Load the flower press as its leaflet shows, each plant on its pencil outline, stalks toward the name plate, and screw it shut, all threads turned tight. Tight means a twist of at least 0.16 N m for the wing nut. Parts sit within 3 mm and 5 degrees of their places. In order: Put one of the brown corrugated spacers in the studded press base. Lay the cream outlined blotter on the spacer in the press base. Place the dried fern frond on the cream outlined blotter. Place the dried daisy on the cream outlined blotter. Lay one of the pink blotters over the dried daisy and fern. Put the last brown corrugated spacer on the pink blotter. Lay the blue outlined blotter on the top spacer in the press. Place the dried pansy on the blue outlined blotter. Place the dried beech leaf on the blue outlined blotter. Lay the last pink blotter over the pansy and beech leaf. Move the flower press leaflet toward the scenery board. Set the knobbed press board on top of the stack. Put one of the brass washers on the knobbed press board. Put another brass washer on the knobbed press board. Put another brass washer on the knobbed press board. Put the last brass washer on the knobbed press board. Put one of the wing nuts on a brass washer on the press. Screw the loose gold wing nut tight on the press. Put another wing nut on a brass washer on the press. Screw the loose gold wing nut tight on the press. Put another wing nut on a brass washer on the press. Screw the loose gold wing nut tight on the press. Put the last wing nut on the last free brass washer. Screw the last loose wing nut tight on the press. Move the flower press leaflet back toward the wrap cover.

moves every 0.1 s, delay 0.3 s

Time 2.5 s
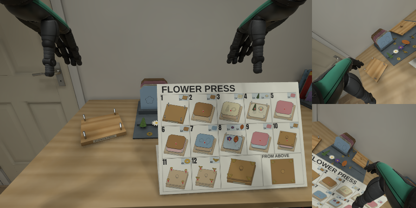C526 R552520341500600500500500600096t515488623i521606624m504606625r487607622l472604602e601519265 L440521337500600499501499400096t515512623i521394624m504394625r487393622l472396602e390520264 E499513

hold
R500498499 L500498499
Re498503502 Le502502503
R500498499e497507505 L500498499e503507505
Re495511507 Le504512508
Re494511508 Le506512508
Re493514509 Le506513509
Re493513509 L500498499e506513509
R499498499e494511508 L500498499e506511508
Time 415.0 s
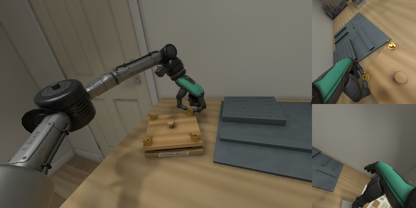C525 R609501233526591533556458571096t515488623i521606624m504606625r487607622l472604602e595532146 L514570366479598504404479519010t517471606i518436607m506456574r490460566l479461560e435525320 E539511

L499497499499439499500
L499498499499439500500
L499499499500440500500e513481496
L500500499500439500500
L500500499500439500500
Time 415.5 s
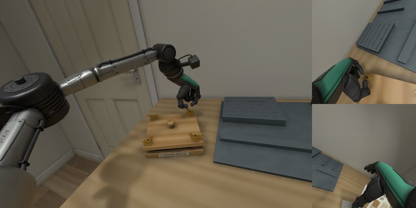C525 R610501233526591533556458571096t515488623i521606624m504606625r487607622l472604602e595533146 L513567366487598484436479426010t518471606i518435607m506456574r490460566l479461560e428518317 E539511

L500500499499439500500
L500500499499439501500
L500501498499439501500
L500502498499439501500
L501505497499443500500
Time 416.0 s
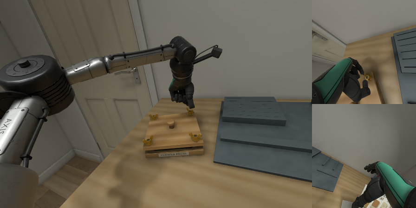C525 R609501233526591533556458571096t515488623i521606624m504606625r487607622l472604602e595533146 L514567365508598481531479407010t518471606i518435607m506456574r490460566l479461560e441512317 E539511

L501512498499462500500
L500517499499488500500
L499513500499520501500e490502502
L499505501500545500500e474497501
L499499501500558500500e464497500
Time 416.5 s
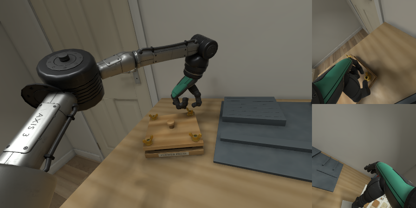C525 R609501233526591533556458571096t515488623i521606624m504606625r487607622l472604602e595533146 L514570365520598493590479463010t518471606i518435607m506456574r490460566l479461560e454515317 E539511

L499499500500561500500
L500499501501561500500t499499500e462506500
L500499501501561499500i500501500
L500499500501561499500t498499500
L500499500500562500500e475514500
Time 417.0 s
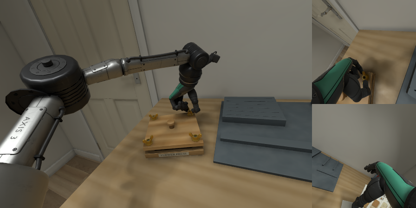C525 R610501233526591533556458571096t515488623i521606624m504606625r487607622l472604602e595533146 L514573365507598480536479409011t519471606i518435607m506456574r490460566l479461560e439516318 E539511

L501499501500562500500i500501500
L501499501500561499500
L501499500500561499500e497514503
L501499500500561499500t499500500i500501500
L501499500500561499500
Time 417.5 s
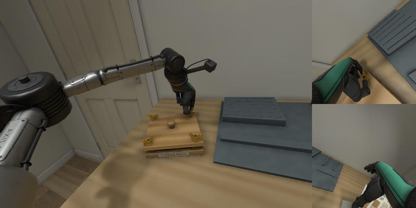C525 R610501233526591533556458571096t515488623i521606624m504606625r487607622l472604602e595533146 L514573366486598483439478424010t517470606i517435608m506456574r490460566l479461560e428522319 E539511

L501500500500561499500i500502500e524511507
L501500499500561499500
L501499499500553499500
L500496500500514499500i500502499e509499501
L499491501500470500500e482490496
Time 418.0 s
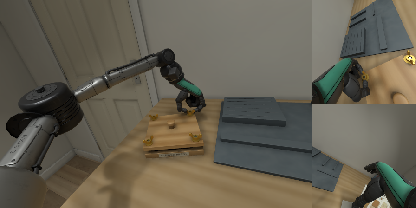C525 R610501233526591533556458571096t515488623i521606624m504606625r487607622l472604602e595533146 L514573366479598503403479514010t517471607i517435608m506456574r490460566l479461560e437528321 E539511

L498487501500443500500i500500499e467485493
L498488499499437500500i500499500
L499491499500437499500t501500500
L499494500500437499500
L499496500500437499500e496483494
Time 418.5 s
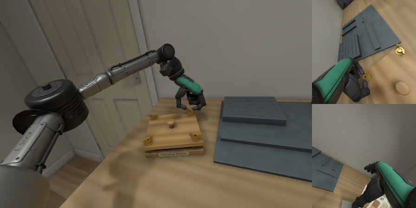C525 R609501233526591533556458571096t515488623i521606624m504606625r487607622l472604602e596532146 L514569366479598499402479496009t517471607i518436608m506456574r490460566l479461560e432524320 E539511

L499498499499437500500e506481495
L499499499500437500500
L500500499500436500500
L500500499500436501500e532484499
L500501499499437501500
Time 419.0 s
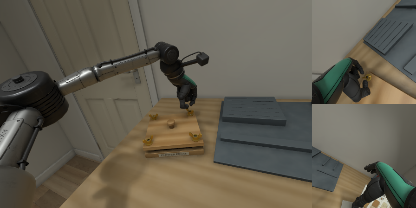C525 R609501233526591533556458571096t515488623i521606624m504606625r487607622l472604602e596533146 L513567365492598481458479412010t517471607i518436608m506456574r490460566l479461560e430517317 E539511

L500500498499437501500e540489498
L500500498499437500500
L500502498499436501500
L500506498498440501500e538507499
L501512498499461501500e527507500
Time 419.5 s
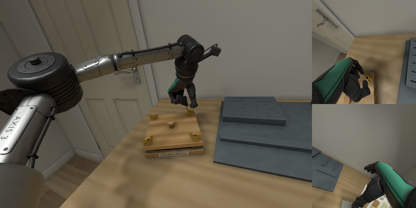C525 R609501233526591533556458571096t515488623i521606624m504606625r487607622l472604602e595533146 L514567365513598484558479421010t517471607i518436608m506456574r490460566l479461560e447511316 E539511

L501516499e511506501
L500513499500497500500
hold
hold
hold
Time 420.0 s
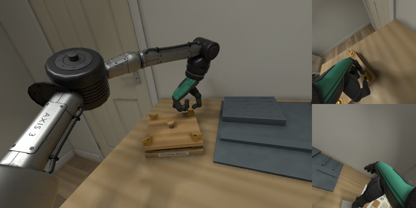C525 R609501233526591533556458571096t515488623i521606624m504606625r487607622l472604602e595532146 L514572365520598495595479475010t517471607i518436608m506456574r490460566l479461560e457514317 E539511

L500500500500524500500
L499500501500549500500e471494501
L498499501500562500500
L498498501501563500500
L500499501501563500500e460504500
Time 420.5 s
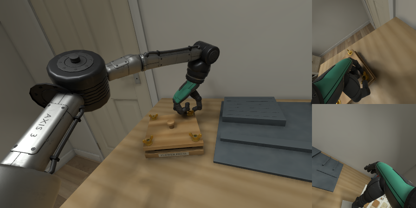C525 R610501233526591533556458571096t515488623i521606624m504606625r487607622l472604602e595533146 L514573365519598491588479457010t518471607i518436608m506456574r490460566l479461560e451514317 E539511

L500499501501563500500
L500499501500563500500
L500499500500563499500t498499499e470515500
L500499501500563499500
L501499500501563499500
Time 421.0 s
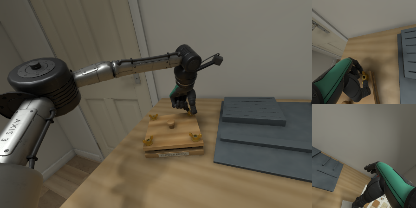C525 R610501233526591533556458571096t515488623i521606624m504606625r487607622l472604602e595533146 L514573365500598479504479402010t518471607i518435608m506456574r490460566l479461560e434517318 E539511

L501499501501563499500e497514504
L501499501500563499500i500502499
L501499500500563499500
L501500499500563500500
L501500499500563500500e534509508
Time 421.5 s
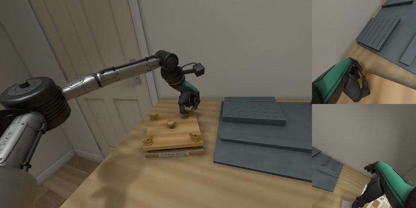C525 R609501233526591533556458571096t515488623i521606624m504606625r487607622l472604602e595533146 L513573366481598490415479451010t517471606i517435608m506456574r490460566l479461560e429523319 E539511

L501499499500555500500
L501495499500515499500
L499491500499471500500e482494496
L497488501499444500500e469486494
L498488500500437500500t501500500i500499500e471484491
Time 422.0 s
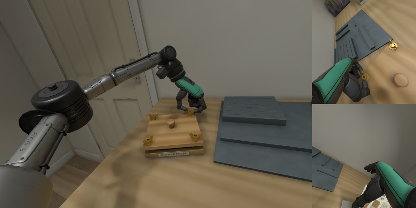C525 R609501233526591533556458571096t515488623i521606624m504606625r487607622l472604602e595532146 L514572366481598510413479545010t517471606i517435608m506456574r490460566l479461560e440527321 E539511

L499491500500437500500e477485491
L500494500500437499500e487485493
L499497500500437499500e495485494
L499498499500437500500
L499499499500437500500e515482497
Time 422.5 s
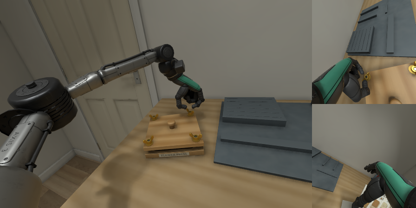C525 R610502233526591533556458571096t515488623i521606624m504606625r487607622l472604602e595533146 L513568366481598490413479456010t517470606i518435607m506456574r490460566l479461560e429521318 E539511

L499500499500436500500
L500500498500436500500e530483498
L500500498499437501500
L500500499499437501500e541491499
L500501498499437501500
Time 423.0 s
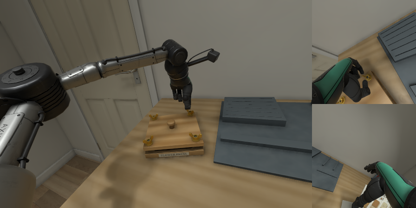C525 R610501233526591533556458571096t515488623i521606624m504606625r487607622l472604602e595533146 L513567365501598479499479402010t518470606i518435607m506456574r490460566l479461560e436513317 E539511

L500502498499436501500e543500498
L501505498499440500500
L501511498499461500500
L501517498499488501500
L499513500499521501500
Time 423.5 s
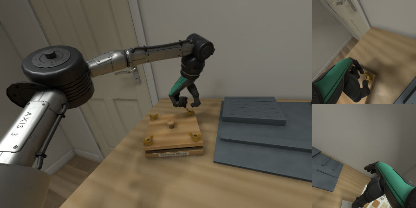C525 R609501233526591533556458571096t515488623i521606624m504606625r487607622l472604602e595532146 L514567365519598491586479453010t518470606i518435607m506456574r490460566l479461560e454511316 E539511

L499505501500546500500e473495501
L499499501500560499500e463493500
L499499500501563500500
L499499501501564500500t499500500i500501500
L500499501501564500500e460509500
